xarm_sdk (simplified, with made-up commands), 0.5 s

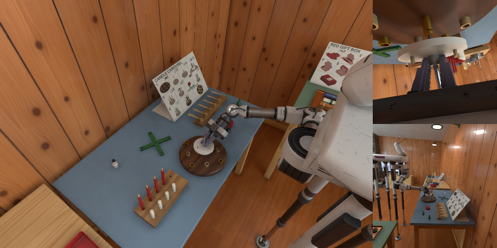R 641 -88 112, 24 78 -58, -96 30 1, 16. Base. Camera 311 548 990, 40 -57 -72, -82 -58 0
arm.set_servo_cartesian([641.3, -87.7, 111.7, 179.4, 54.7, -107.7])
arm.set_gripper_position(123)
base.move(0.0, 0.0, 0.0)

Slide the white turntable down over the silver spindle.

arm.set_servo_cartesian([641.0, -88.5, 86.4, 179.5, 54.5, -107.7])
arm.set_gripper_position(0)
base.move(-0.1, 0.0, 0.0)
